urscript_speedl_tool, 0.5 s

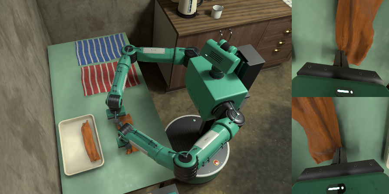R -153 1325 796, 0 100 -2, -96 0 -29, 2. L -79 1325 618, -1 100 5, 96 -1 29, 2. Base. Camera 2139, 2 80 60, 100 -2 0

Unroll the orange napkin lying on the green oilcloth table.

speedl(in_tool([0.000, -0.005, 0.000, 0.00, 0.00, 0.00]), a=5) # right
rq_move(253) # right
speedl(in_tool([0.000, 0.002, 0.000, 0.00, 0.00, 0.00]), a=5) # left
rq_move(255) # left
set_base([0.000, 0.000, 0.000])
